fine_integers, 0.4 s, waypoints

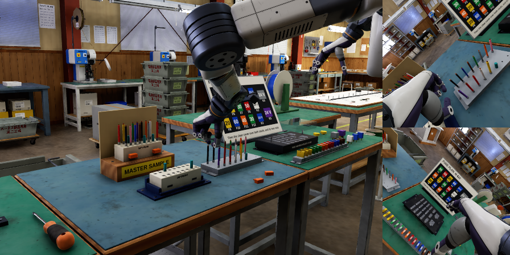R 356 -471 322, 0 0 -100, 100 0 0, 96, tips 15 -12 123, 21 106 124, 4 106 125, -13 107 122, -28 104 102. L 549 78 95, 7 -5 -100, -90 42 -9, 6, tips 17 -32 106, 18 -62 107, 7 -44 74, -10 -41 66, -21 -39 59. Base. Camera -24 963 372, 58 -79 -20, -80 -59 2
35607,-47116,32173,22219,22197,-27,9600,1492,-1203,12306,2112,10564,12424,394,10633,12533,-1255,10668,12163,-2811,10437,10222,54922,7814,9467,-16690,26219,-1297,605,1725,-3188,10621,1792,-6196,10745,661,-4390,7430,-977,-4067,6636,-2098,-3937,5935,0,0,0

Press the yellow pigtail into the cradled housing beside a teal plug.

35613,-47125,32161,22226,22199,-11,9600,1492,-1200,12307,2113,10562,12425,393,10631,12533,-1256,10666,12164,-2812,10435,10223,52207,-3888,9870,-16531,26198,-1144,563,1717,-3195,10620,1789,-6158,10734,658,-4401,7447,-981,-4065,6586,-2161,-3941,5975,2,-9,0
